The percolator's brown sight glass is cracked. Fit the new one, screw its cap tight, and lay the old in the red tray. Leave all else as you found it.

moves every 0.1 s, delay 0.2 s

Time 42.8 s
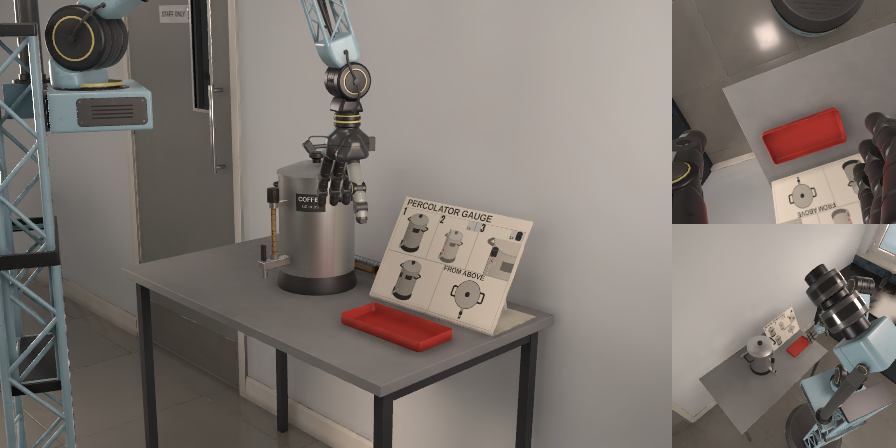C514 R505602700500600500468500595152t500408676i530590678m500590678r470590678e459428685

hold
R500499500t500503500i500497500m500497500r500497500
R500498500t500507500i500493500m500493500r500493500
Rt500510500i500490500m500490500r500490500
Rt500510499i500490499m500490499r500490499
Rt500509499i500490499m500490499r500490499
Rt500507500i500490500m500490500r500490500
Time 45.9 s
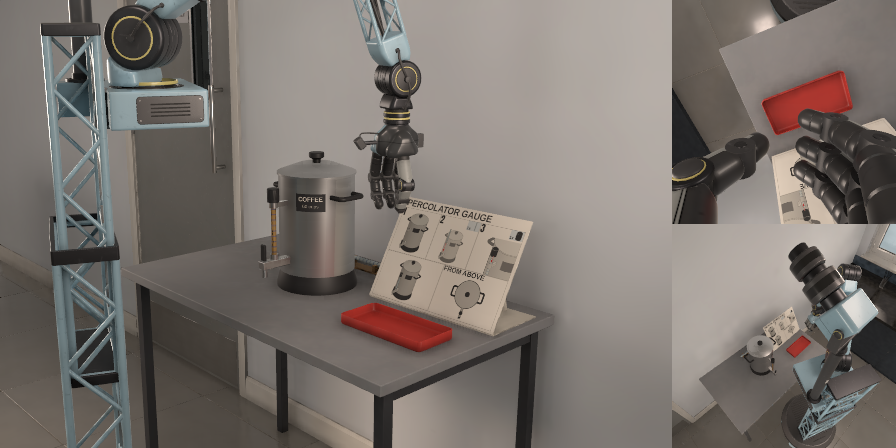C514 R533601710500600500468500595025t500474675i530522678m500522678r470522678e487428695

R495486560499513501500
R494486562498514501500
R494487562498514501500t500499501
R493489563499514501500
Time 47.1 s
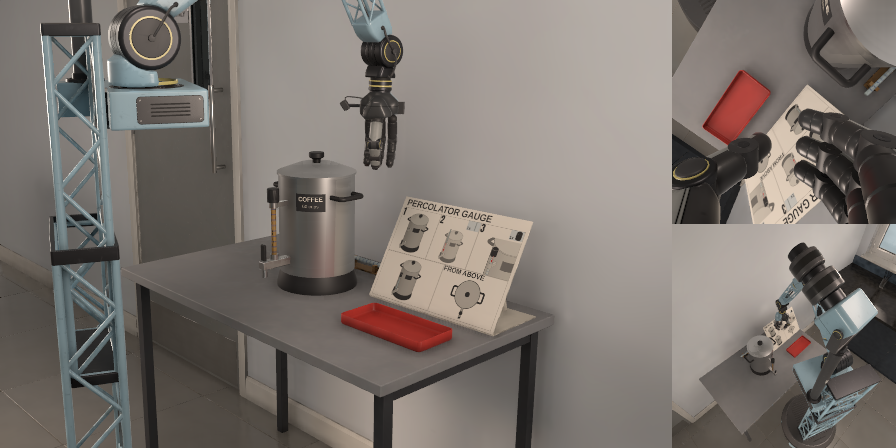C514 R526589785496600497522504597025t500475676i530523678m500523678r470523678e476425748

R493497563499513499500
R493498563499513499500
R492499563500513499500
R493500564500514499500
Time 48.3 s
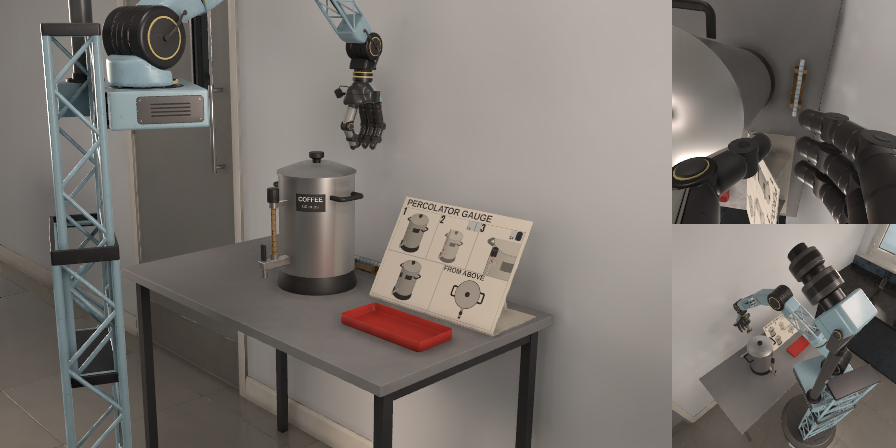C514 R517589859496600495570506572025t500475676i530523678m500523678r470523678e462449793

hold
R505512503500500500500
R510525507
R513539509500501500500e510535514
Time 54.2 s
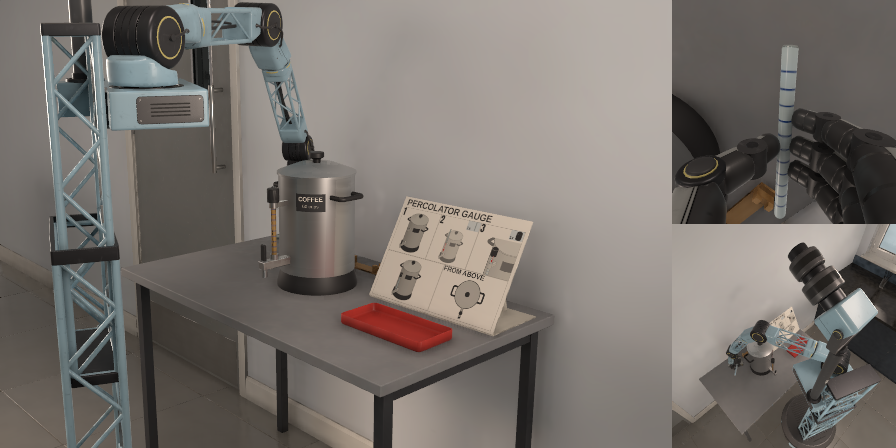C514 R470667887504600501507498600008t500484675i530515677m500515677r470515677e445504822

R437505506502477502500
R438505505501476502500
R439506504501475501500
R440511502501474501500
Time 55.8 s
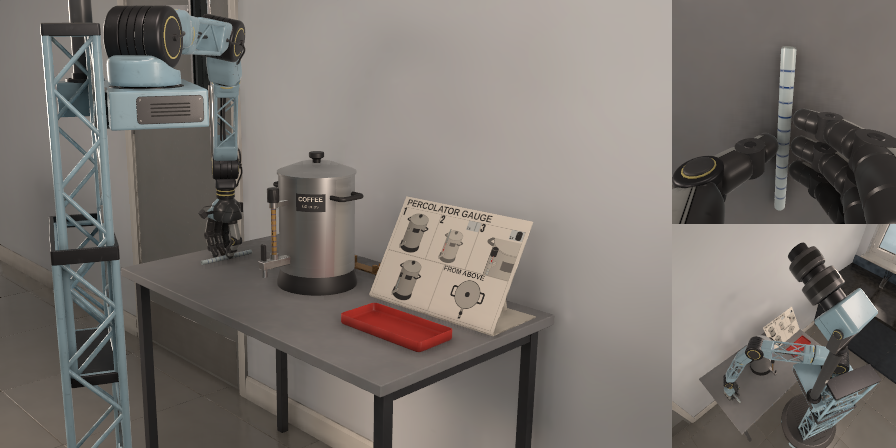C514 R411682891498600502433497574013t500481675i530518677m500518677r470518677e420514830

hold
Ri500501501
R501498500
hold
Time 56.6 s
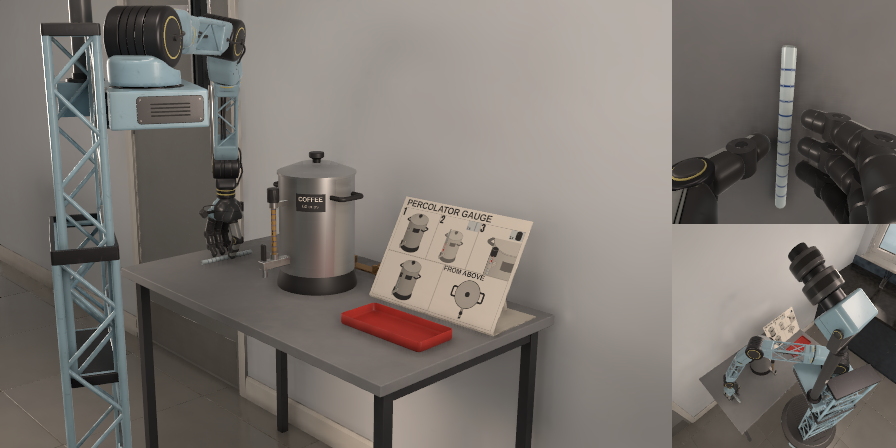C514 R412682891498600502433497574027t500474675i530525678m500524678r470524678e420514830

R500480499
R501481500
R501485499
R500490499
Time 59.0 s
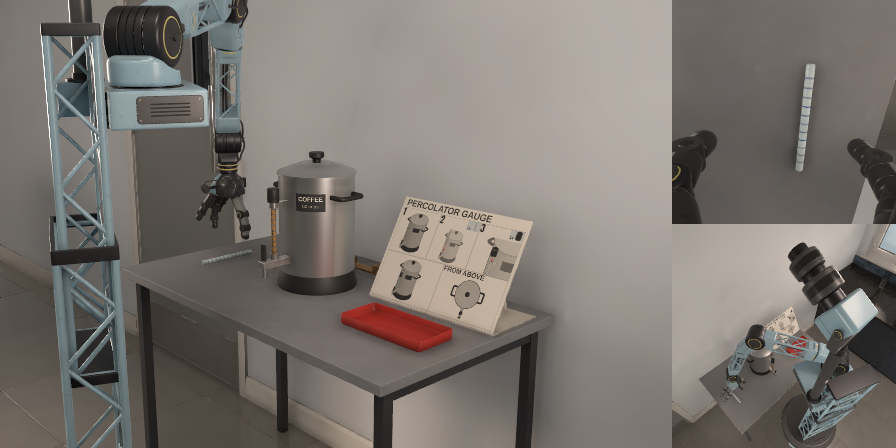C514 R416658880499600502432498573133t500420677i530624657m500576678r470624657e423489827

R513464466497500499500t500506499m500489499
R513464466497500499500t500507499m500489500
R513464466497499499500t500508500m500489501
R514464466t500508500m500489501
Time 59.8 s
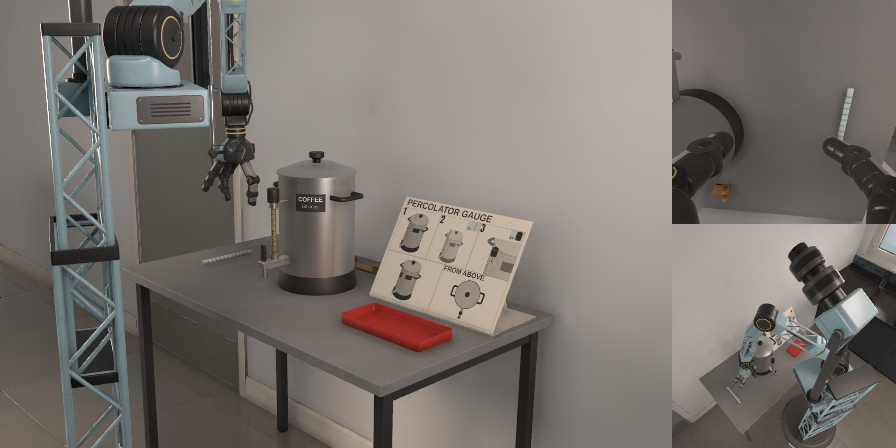C514 R427627851502600498431503572089t500437676i530624657m500550678r470624657e428452813

R516468464498500499500t500509500e503466474
R517469463499499499500t500509500e504468473
R517470463t500504500e509469470
R521473462499498500500t500505499i500498502m500490498r500498502e514472468
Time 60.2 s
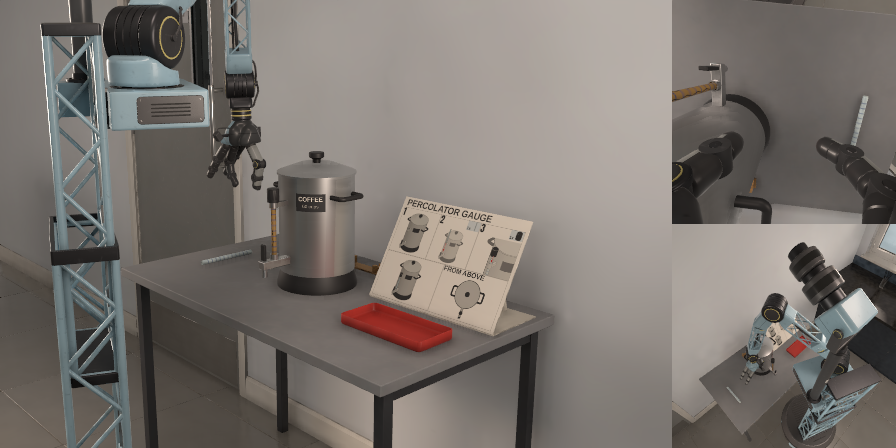C514 R434613835503600496430505571073t500447676i530624657m500544678r470624657e430437802

R524475462500498501500t500501500i500501499m500499500r500501500e518475466
R525477462500497502500t500504500
R527480462501496502500t500504500
R528487464502496502500
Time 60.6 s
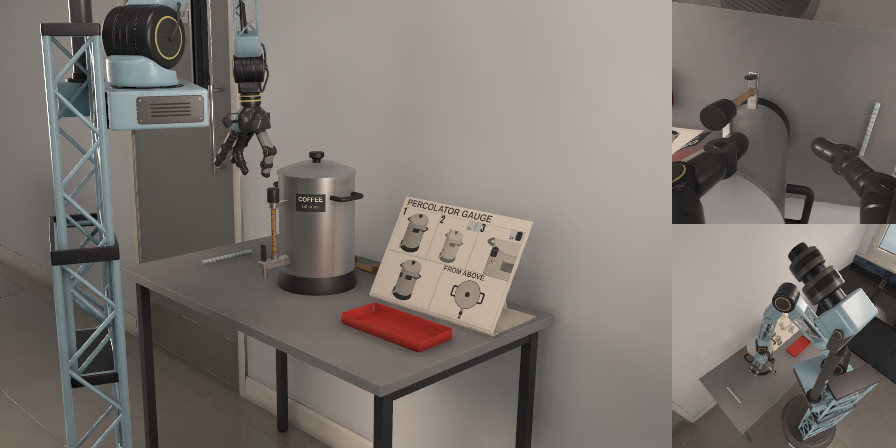C514 R443601819503600497428504569065t500452676i530624658m500540678r470625657e435424788

R528495467502496502500t500502500i500503497
R521505477
R512512487500499501500
R504511495
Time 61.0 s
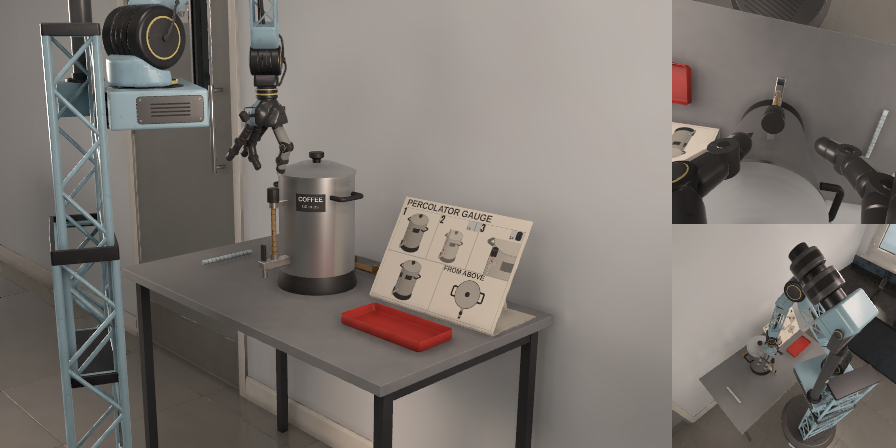C514 R453597806501600500424501565064t500455676i530622659m500542678r470625657e446417773

hold
hold
hold
hold
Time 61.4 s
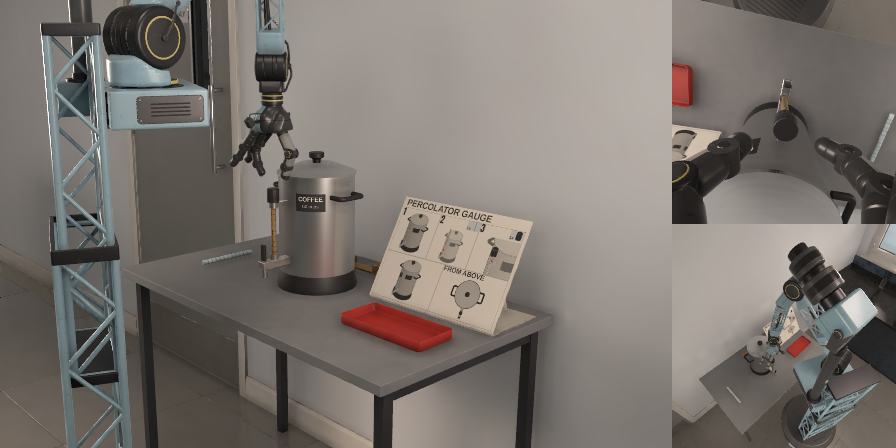C514 R457600802500600500423500564064t500455676i530622659m500542678r470625657e451420773

R500511501
R500521502
R500525503
R500522503
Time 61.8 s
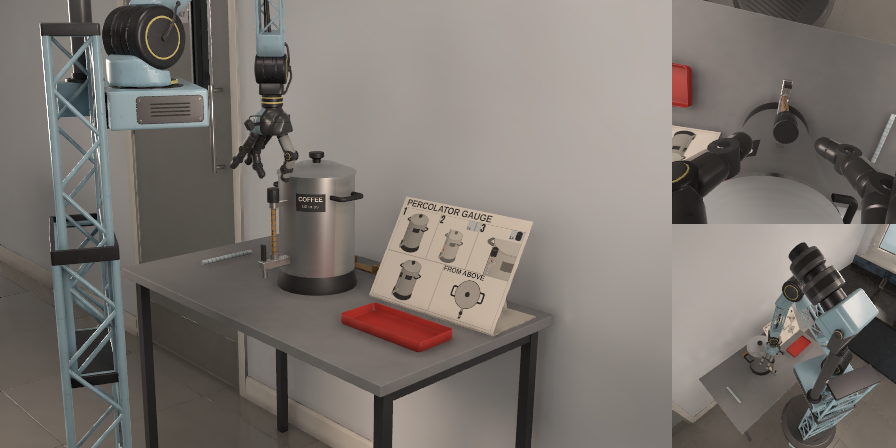C514 R456603802500600500423500564064t500455676i530622659m500542678r470625657e451421774

R500513500
hold
hold
hold
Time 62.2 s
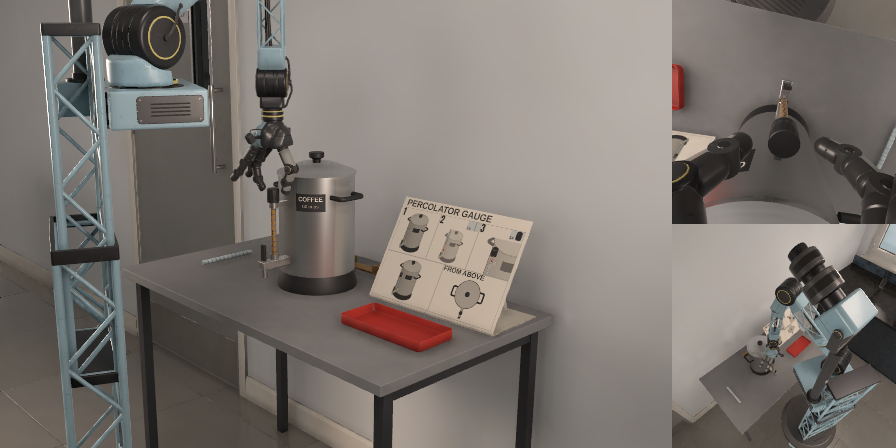C514 R457611803500600500423500564064t500455676i530622659m500542678r470625657e452428783

R500502500500505500500t500502500i500503498m500498500
R500504500500511500500t500505500m500495500
R500505500500515500500m500495500
R499505500500517499500t500505500m500495500
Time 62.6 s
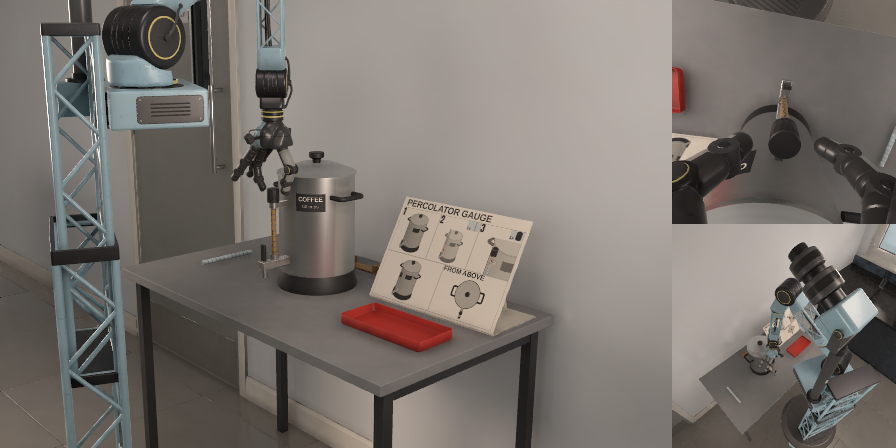C514 R457612803500600500427500568062t500456676i530623658m500541678r470625657e451429783

R500504500500515499500t500505500m500495500
R500502500500511500500t500505500m500495500
R500501499t500501500m500498500
Rt500507499i500497503m500490498r500498502
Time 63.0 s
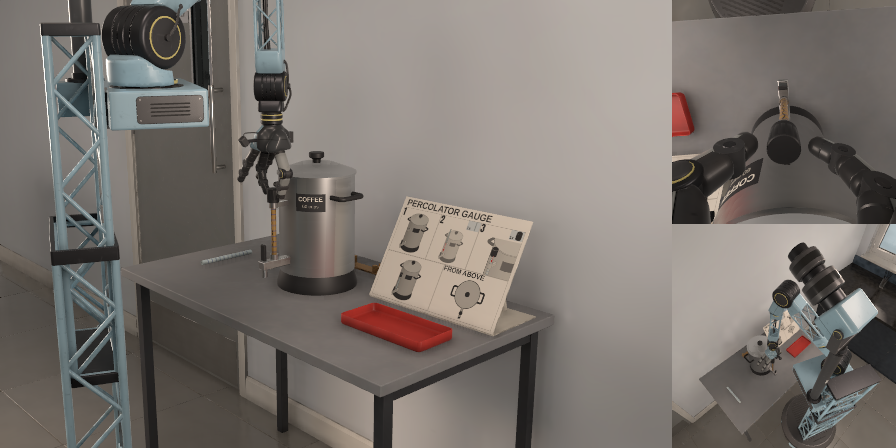C514 R456614803500600500444500583050t500462676i530624657m500535678r470625657e449430786

R499500500500500500500t500501500i500501500m500499500r500499500
Rt500503499i500500501m500495499
Rt500510498i500497502m500486496r500498502
Rt500502500i500500499m500498500r500503497
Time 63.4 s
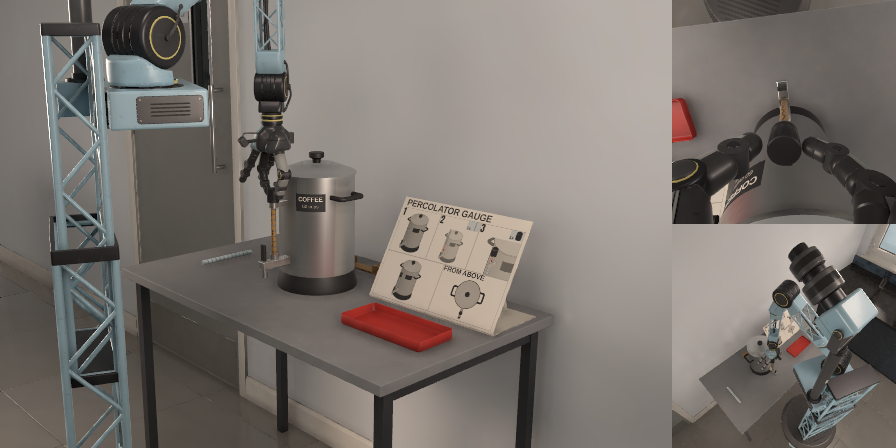C514 R456614803500600500446500584040t500465676i530624658m500529677r470624658e449431786

Rt500503501i500502498m500503501
Rt500502501r500504496
Rt500503501m500502501
Rt500504500
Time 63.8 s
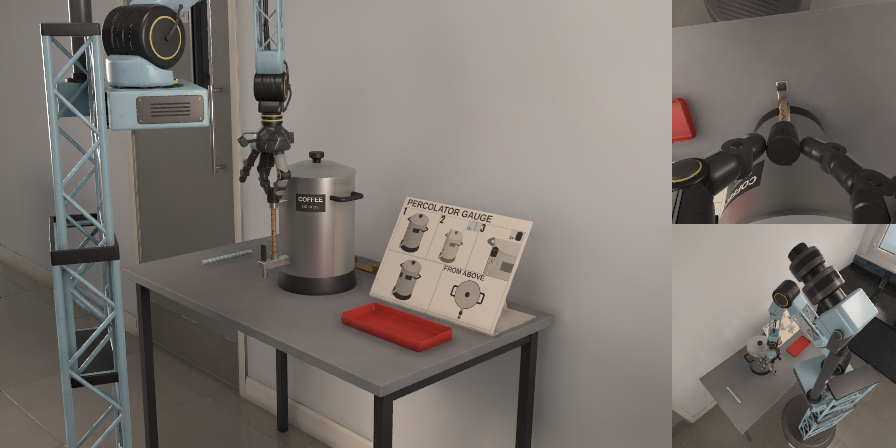C514 R456614803500600500446500584034t500469675i530623658m500526677r470621661e449431786

Rt500503499m500495499r500504496
Rt500512496i500496504m500481494r500501499
Rt500520492i500493506m500469487r500498502
R500500500500498500500t500522491i500493506m500467485r500495504
R500499500500485500500t500523491i500492506m500467485r500493505
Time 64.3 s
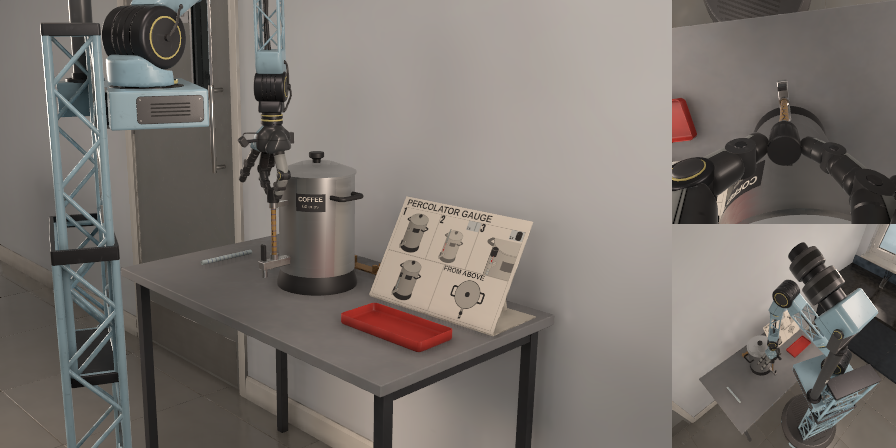C514 R456614803500600500446500584030t500473676i530625657m500526678r470620661e449431786

R500499500500470500500i500492506m500467486r500493505
R500499500500463500500i500492506r500493505
R500499500500462500500t500517494i500495503m500475490
R500499500501463500500t500506498i500502499m500491497r500501499
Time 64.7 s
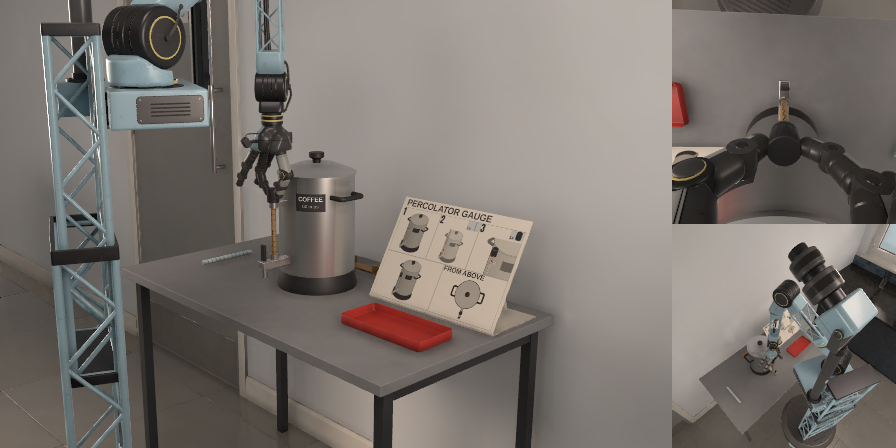C514 R456614803500600500429500571027t500474675i530614665m500524677r470612667e450431786

R500499500501466500500t500499500i500505496m500501500r500504497
R499499500500479500500
R499500500500495500500t500499500
R500500500500514500500m500501500
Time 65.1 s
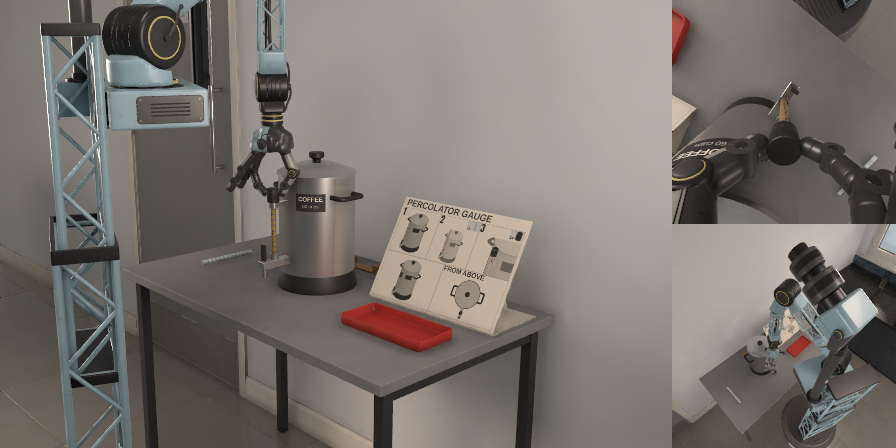C514 R456614803500600501403500523029t500473675i530613666m500525677r470610669e453431784

R501500500500528500500t500498500m500502500
R504500504500529500500m500502500
R508500509500523500500
R510500511500519500500i500501500r500501499
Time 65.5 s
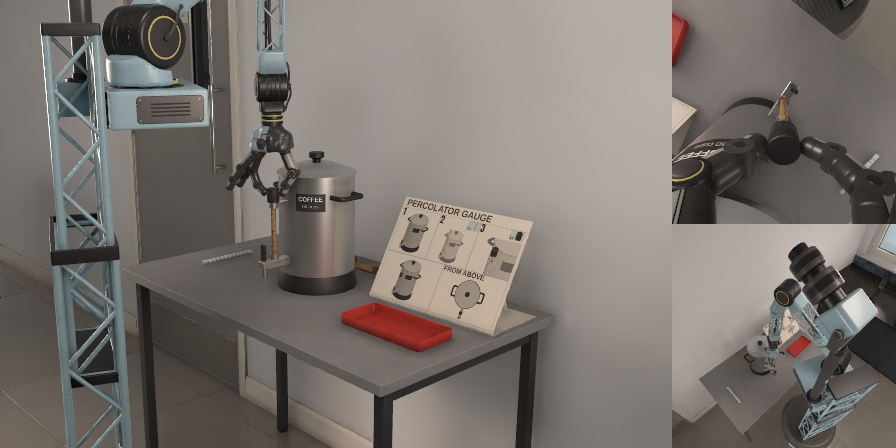C514 R457614803500600501407500537033t500471675i530615664m500527677r470612667e452431785

R512500509500517500500t500499500i500505496m500501500r500506495
R517500496500511500500t500498500i500507495m500502500r500509493
R519499483i500507495r500509493
R502499480i500504496m500502501r500506495
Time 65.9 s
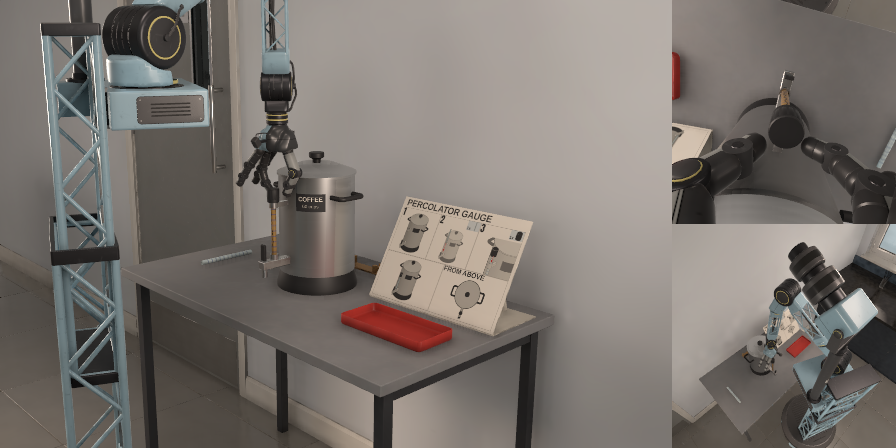C514 R460614807500600500423500564035t500470675i530617663m500528677r470614666e454432784

R482499484r500504497
R475500476i500503497
R480500467m500492499
R484500483i500505496m500487498
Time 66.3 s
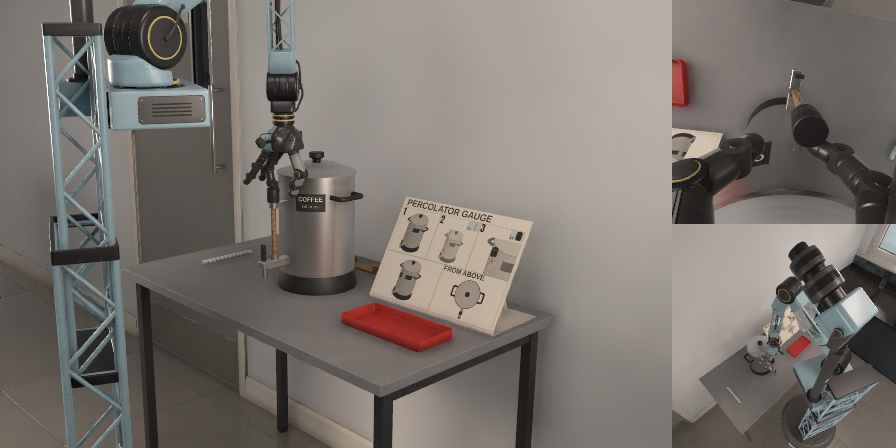C514 R463613803500600502426499567046t500468675i530620661m500538679r470623658e455431782

R478500507i500505496m500486497
R471501523i500503497m500495499r500502498
R476500526m500501500
R499499519i500502498m500503501r500503497
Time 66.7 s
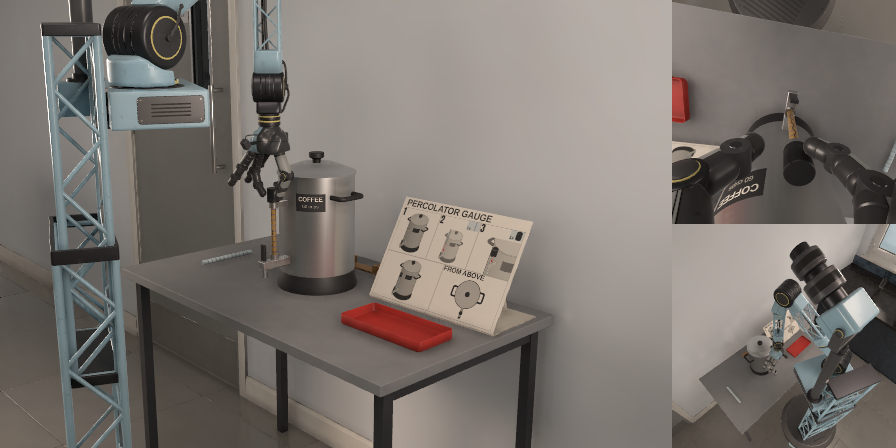C514 R455613795500600501426499567040t500468675i530623659m500531678r470623659e447429787

R521499515
R524500525
R516500533t500507499
R515500517t500511499
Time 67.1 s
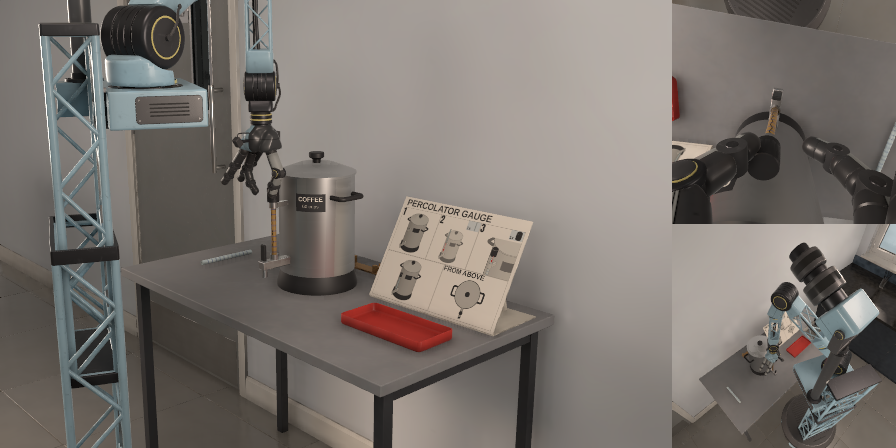C514 R451613803500600499426501567045t500462676i530622659m500530678r470622659e445430789

R522500493t500512499
R528500477
R523500473t500501500
R500500480t500498500
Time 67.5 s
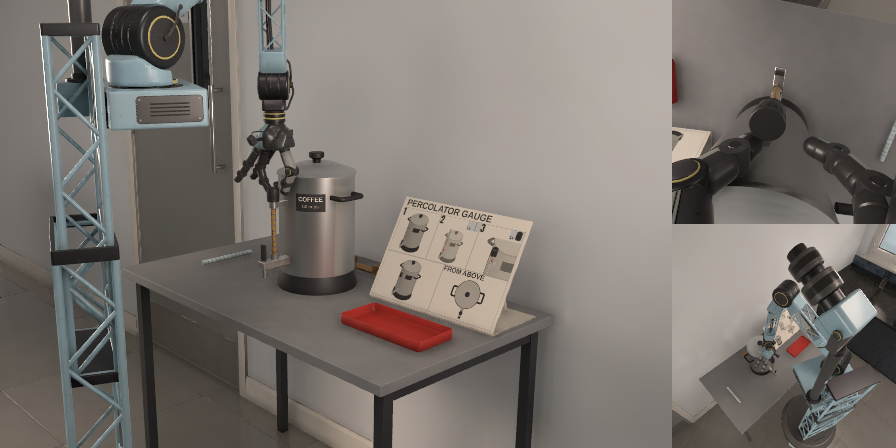C514 R459613810500600500425500567039t500468676i530623659m500530678r470622659e453432785

R480499485
R476499476
R483499467m500492499
R485500484499499500500m500487498
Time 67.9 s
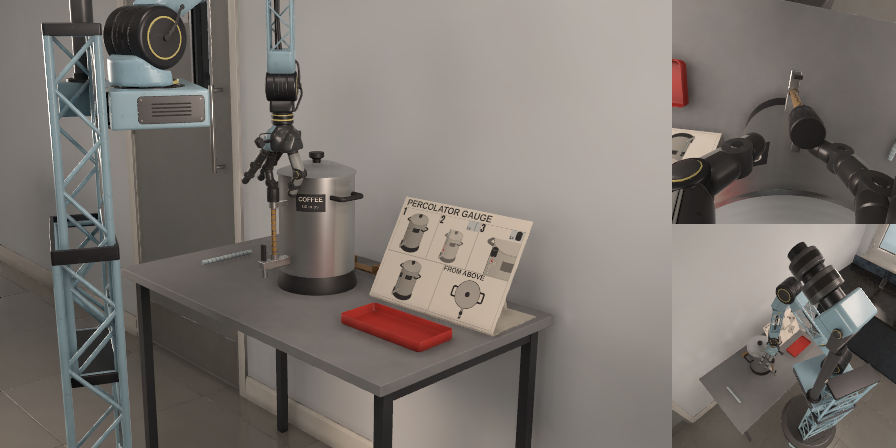C514 R462613803500600501426499567046t500468676i530623659m500538679r470622659e455430782

R479501506m500486497
R482500512m500496499
R492500505m500501500
Rm500503501
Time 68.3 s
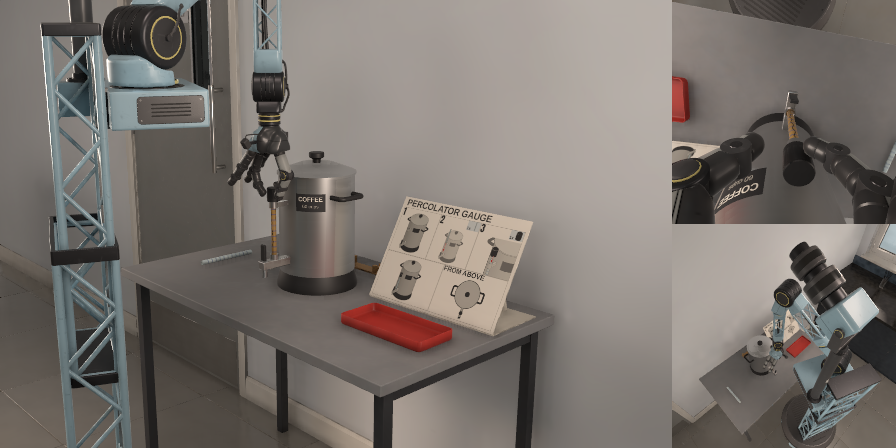C514 R454613796500600501425499567038t500468676i530623659m500529678r470622659e447429786

hold
R498500503
R489499512
R485499520
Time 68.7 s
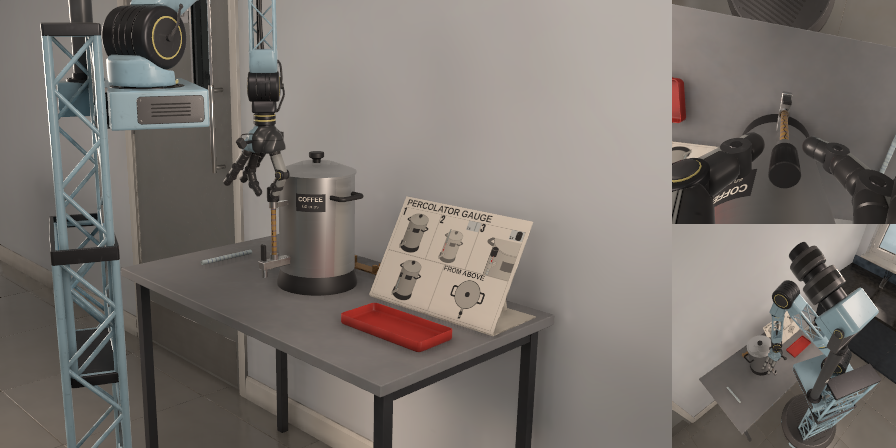C514 R452613797500600500425500566039t500468676i530623659m500530678r470622659e446429787

R500500519
R518500516
R524500526
R518501534t500507499
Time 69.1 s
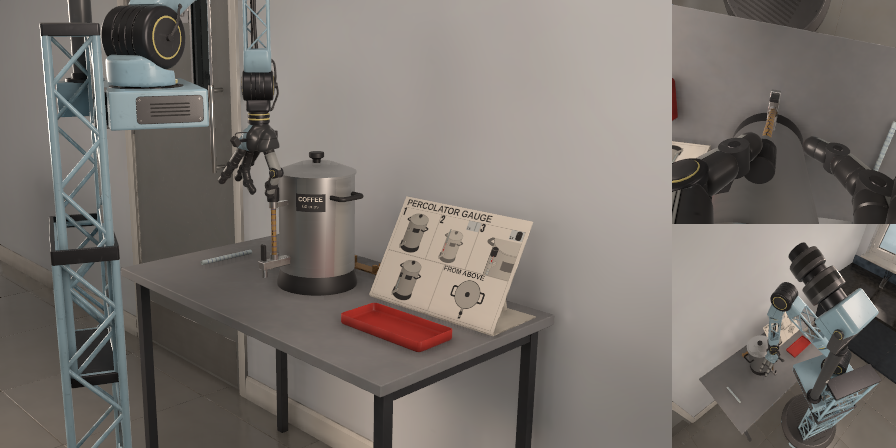C514 R448613803500600499425501567042t500465676i530623659m500530678r470622659e443430789

R516501518t500512498
R522499493t500512498
R528499476t500505499
R524499472t500501500
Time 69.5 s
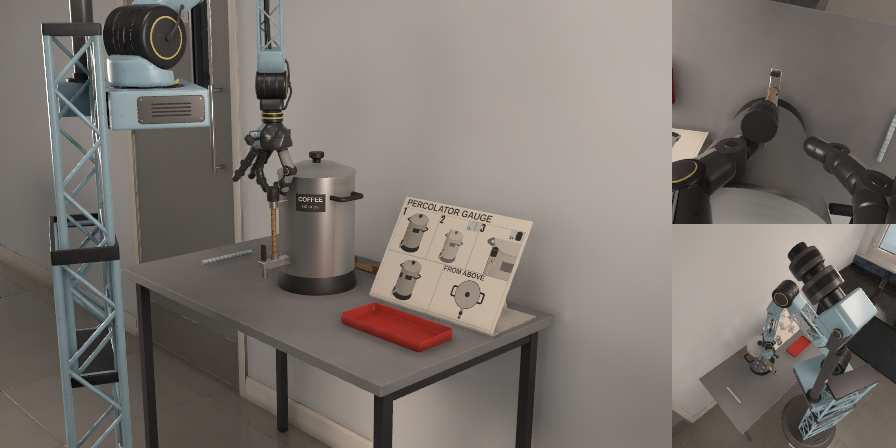C514 R457613812500600499425501567043t500465676i530623659m500530678r470622659e451432786

R500500480t500498500
R479500486
R476500476
R483499466m500493499
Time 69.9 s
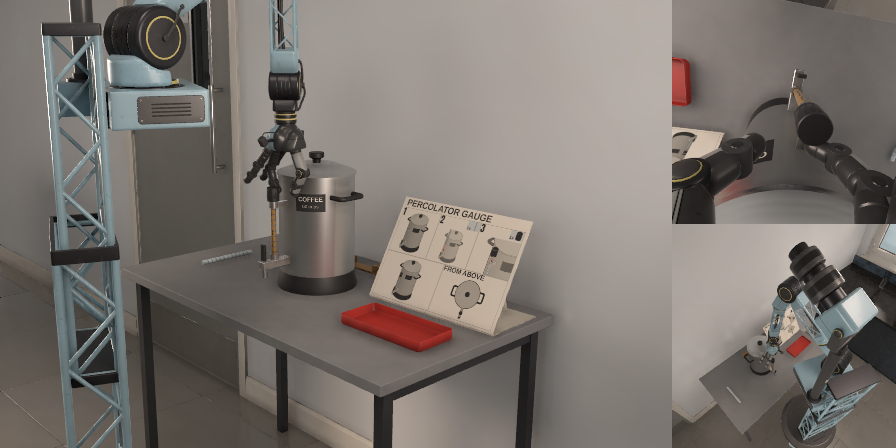C514 R466613803500600501425500566040t500469675i530623659m500532679r470622659e457431780

R484500483m500487498
R477501508m500486497
R472501524m500496499
R477500526m500501500
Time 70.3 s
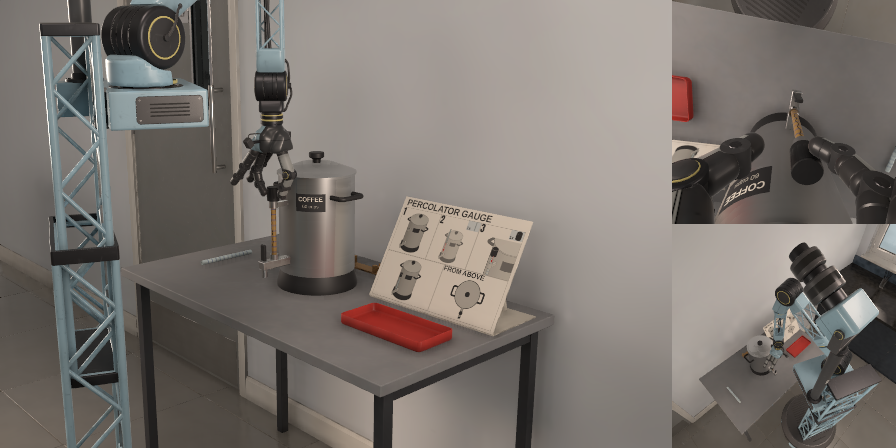C514 R456613794500600501425499567042t500467676i530623659m500533678r470622659e450429784

R500499518m500503501
R520499515t500501500
R523499525t500503500
R516500533t500507499
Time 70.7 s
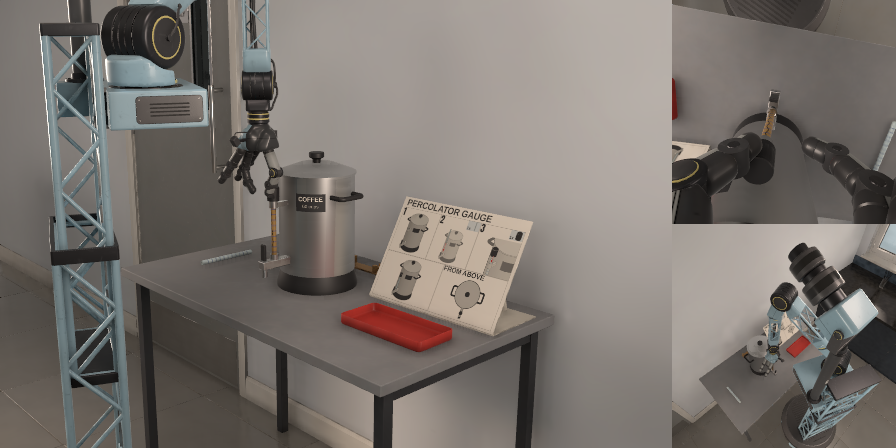C514 R447613803500600500425500566041t500465676i530623659m500529677r470622659e443429789

R516501517t500512498
R523500493t500513498
R528499477t500507499
R523499473t500501500
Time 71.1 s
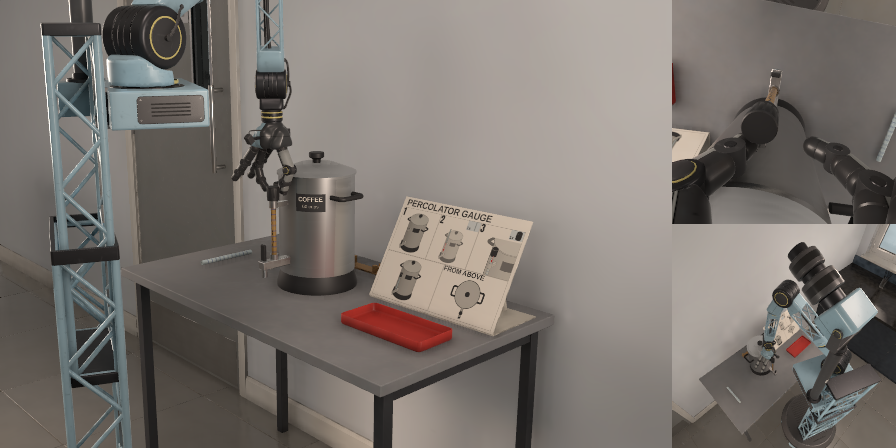C514 R456613811500600500425500567046t500461677i530623659m500530678r470622659e451431786

R500500480t500498500
R480499486
R476500476
R483500467m500492499
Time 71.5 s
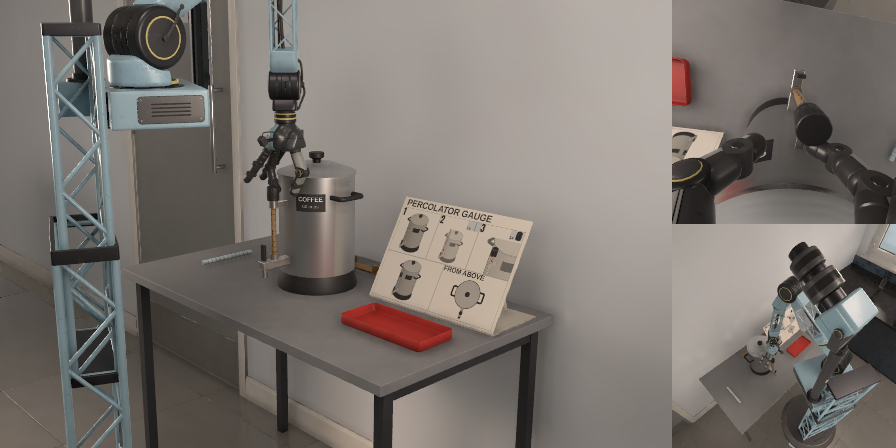C514 R465612803500600501425499567040t500469675i530623659m500533679r470622659e457430780

R484500483m500487498
R478500508m500486498
R472500523m500496499
R477500526m500501500
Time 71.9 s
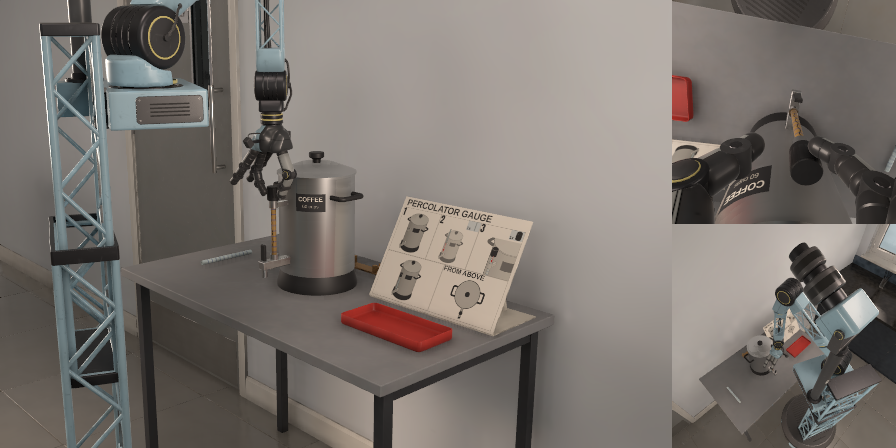C514 R457612794500600501425500567045t500468675i530623658m500536679r470622659e450429784

R500500519
R520500515m500502500
R523500526t500503500
R516500533t500507499
